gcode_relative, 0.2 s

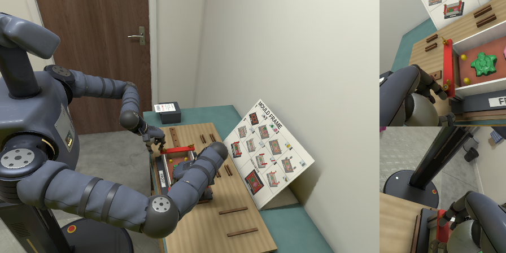R 487 -131 109, 1 0 -100, -94 34 -1, 14, tips 14 24 124, 15 64 124, 6 44 74, -10 40 65, -22 39 60. L 421 99 108, 0 0 -100, -93 -37 0, 14, tips 15 -24 124, 16 -63 124, 7 -43 74, -10 -40 66, -21 -39 60. Base. Camera 328 -667 847, 23 75 -62, 97 -24 7

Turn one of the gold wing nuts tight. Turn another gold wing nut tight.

T1 G91 G1 X-4.2 Y-1.2 Z-0.1 A0.1 B0.0 C2.1 S15.6
T1 M100 (index) 0.9 2.4 1.1
T2 G91 G1 X4.1 Y3.1 Z-0.6 A-0.1 B-0.1 C2.2 S16.5
T2 M100 (index) -0.4 -2.7 0.5
